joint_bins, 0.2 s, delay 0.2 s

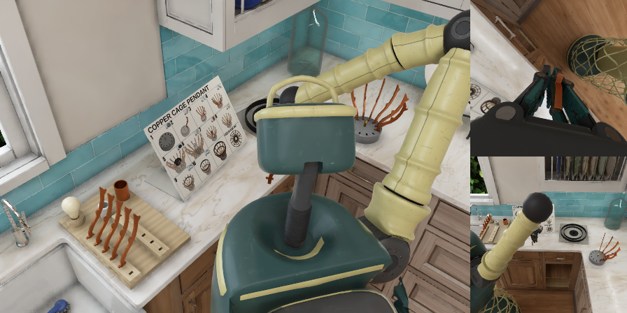R joints 158 29 25 132 -48 -50 164, 527 -176 200, -1 -1 -100, -93 38 1, 5. Torso joints 674. Base. Camera -445 258 1143, 72 -19 -66, -24 -97 1

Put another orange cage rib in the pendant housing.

132 137 110 116 126 122 129 0 128 128 128 128
